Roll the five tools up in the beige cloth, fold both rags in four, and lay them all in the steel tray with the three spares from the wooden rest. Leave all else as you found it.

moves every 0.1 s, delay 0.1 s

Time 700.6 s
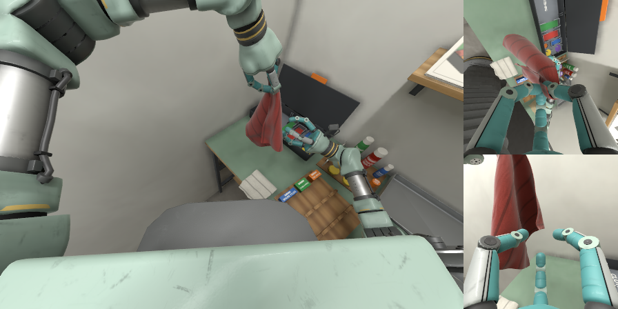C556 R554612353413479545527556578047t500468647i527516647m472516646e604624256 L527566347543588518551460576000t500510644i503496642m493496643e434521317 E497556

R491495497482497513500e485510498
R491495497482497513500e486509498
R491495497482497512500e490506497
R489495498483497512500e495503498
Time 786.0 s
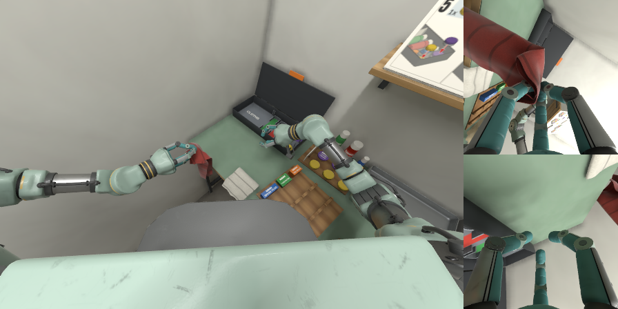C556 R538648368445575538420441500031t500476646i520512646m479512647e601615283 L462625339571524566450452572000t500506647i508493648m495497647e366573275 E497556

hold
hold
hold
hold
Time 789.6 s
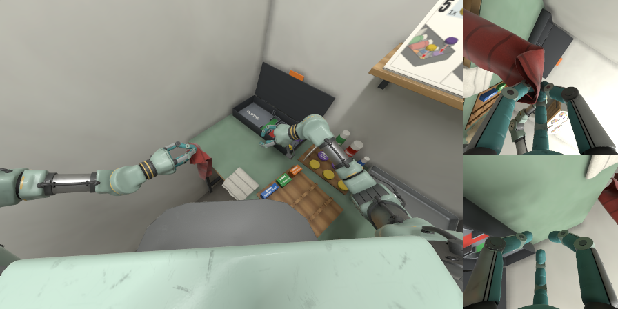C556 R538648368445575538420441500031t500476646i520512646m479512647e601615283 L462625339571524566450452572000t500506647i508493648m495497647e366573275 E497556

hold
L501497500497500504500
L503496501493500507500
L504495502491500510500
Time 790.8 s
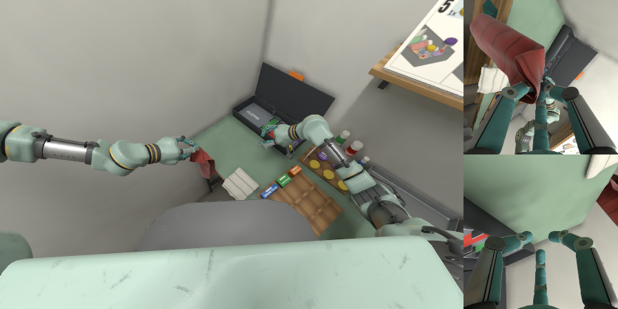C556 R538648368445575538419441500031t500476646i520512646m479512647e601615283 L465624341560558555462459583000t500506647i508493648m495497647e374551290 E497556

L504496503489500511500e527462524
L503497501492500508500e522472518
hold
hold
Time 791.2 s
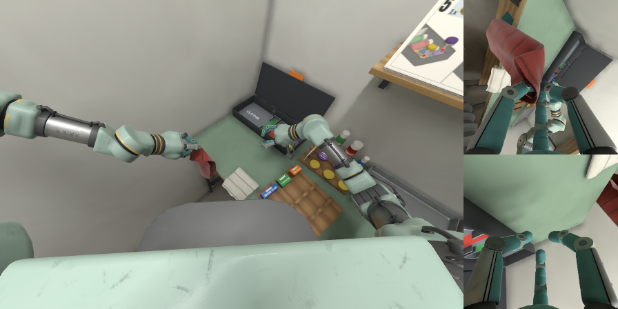C556 R538648368445575538420441500031t500476646i520512646m479512647e601615283 L466623341553570548467465587000t500506647i508493648m495497647e381539297 E497556

hold
L499499499500500501500
hold
hold
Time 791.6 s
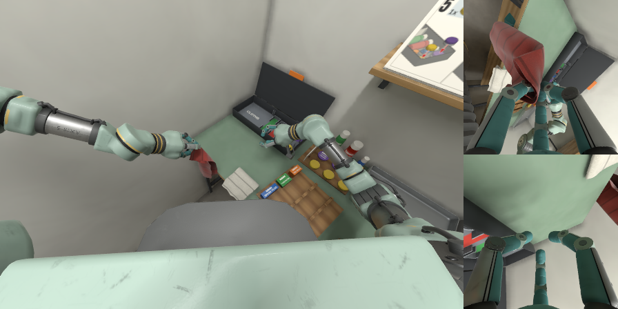C556 R538648368445575538420441500031t500476646i520512646m479512647e601615283 L465623341552571548467465588000t500506647i508493648m495497647e382537298 E497556

hold
hold
hold
L505498503e502506503
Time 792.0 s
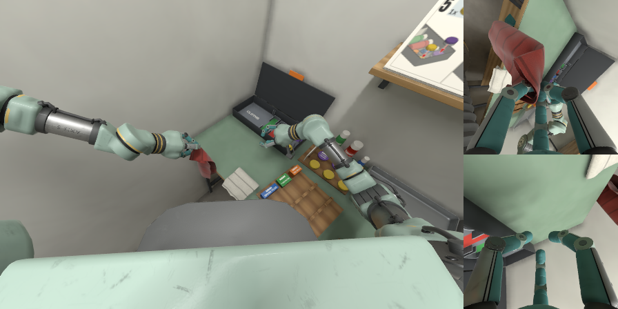C556 R538648368445575538420441500031t500476646i520512646m479512647e601615283 L465623341552571548467465588000t500506647i508493648m495497647e382537299 E497556

L510499507e504509506
L514499511e507510509
L516500512e510511511
L516500513e514508513
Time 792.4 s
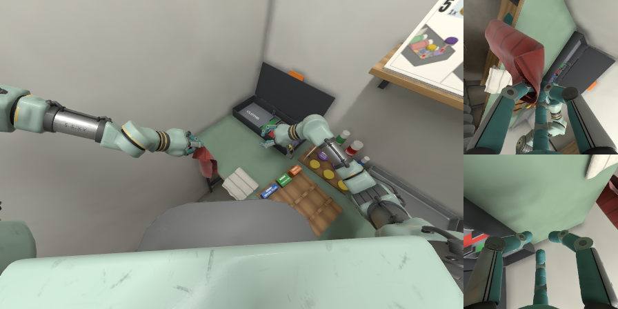C556 R538648368445575538420441500031t500476646i520512646m479512647e601615283 L469623344552571548468465588000t500506647i508493648m495497647e383539300 E497556

L517500512e516506514
L517500513e518503515
L517502513e518503515
L518503514e521505516
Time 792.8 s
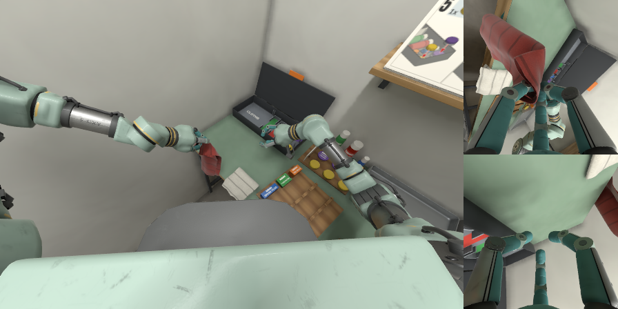C556 R538648368445575538420441500031t500476646i520512646m479512647e601615283 L475624349552571548467465588000t500506647i508493648m495497647e389541305 E497556

L518505514e522506516
L518506515e523507516
L518507514e522507515
L517508513e521507514
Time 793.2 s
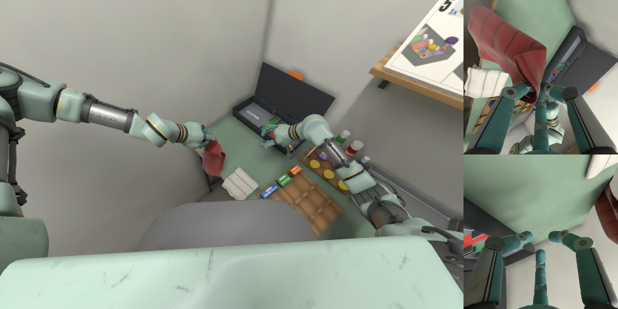C556 R538648368445575538420441500031t500476646i520512646m479512647e601615283 L481626354552571548467465588000t500506647i508493648m495497647e395543310 E497556

L516510512e520509513
L515511512
L515512512
L514513511
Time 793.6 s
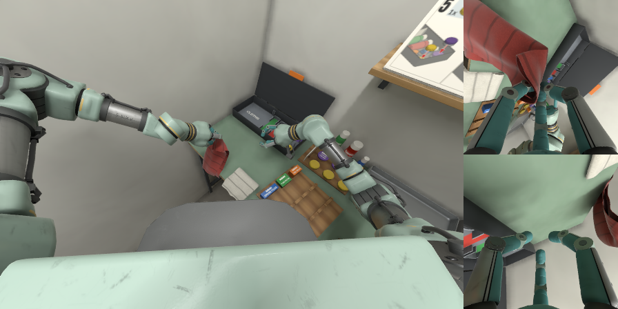C556 R538648368445575538420441500031t500476646i520512646m479512647e601615283 L485630358552571548467465588000t500506647i508493648m495497647e400545313 E497556

L513513511
L513514510
L513514510
L512515509
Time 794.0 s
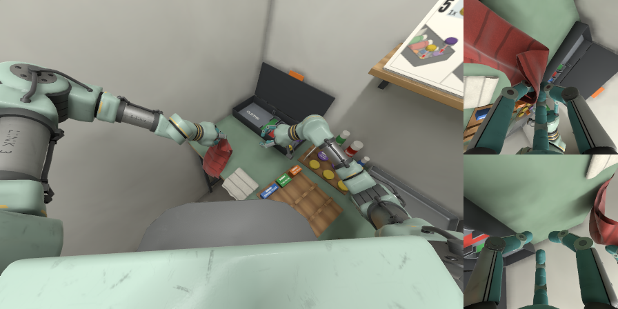C556 R538648368445575538420441500031t500476646i520512646m479512647e601615283 L490635362552571548467465588000t500506647i508493648m495497647e405549316 E497556

L511516509
L510517508
L510516507
L507511505
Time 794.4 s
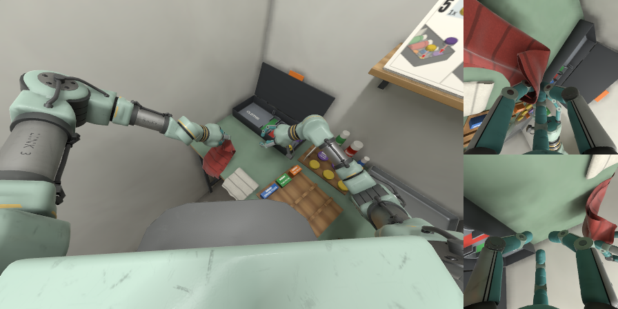C556 R538648368445575538420441500031t500476646i520512646m479512647e601615283 L494641366552571548467465588000t500506647i508493648m495497647e411556318 E497556

hold
hold
hold
hold
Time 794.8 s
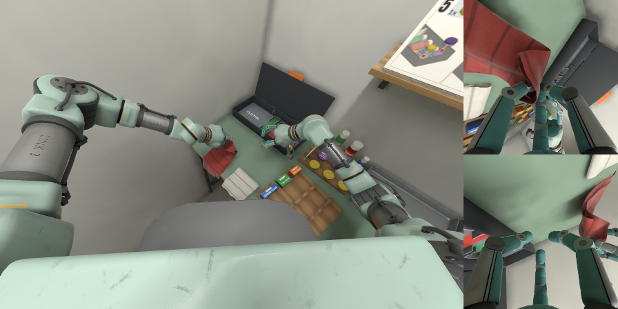C556 R538648368445575538420441500031t500476646i520512646m479512647e601615283 L495643367552571548467465588000t500506647i508493648m495497647e413557318 E497556

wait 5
L504496502
L508494506501500499500
L511493508
L510494508
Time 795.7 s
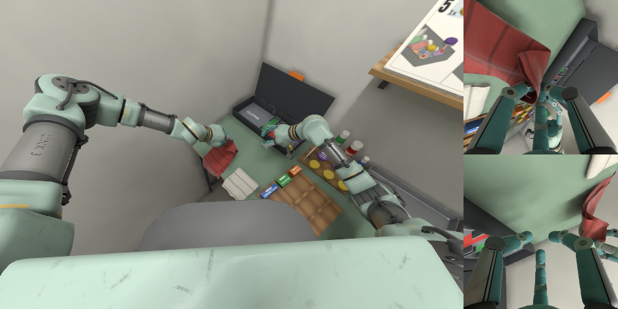C556 R538648368445575538420441500031t500476646i520512646m479512647e601615283 L496642368552571548467465588000t500506647i508493648m495497647e414557319 E497556

L508495505501500499500
L504497503
L501500500501500499500
L498504498501500499500
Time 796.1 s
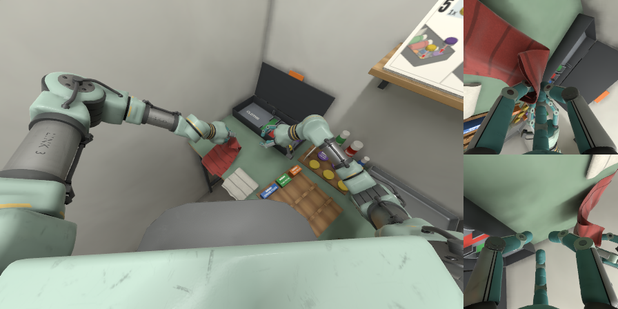C556 R538648368445574538420441500031t500476646i520512646m479512647e601615283 L499641370553570549467464587000t500506647i508493648m495497647e416557320 E497556

L495510496
L493513494501500499500
L494510495501500499500
hold
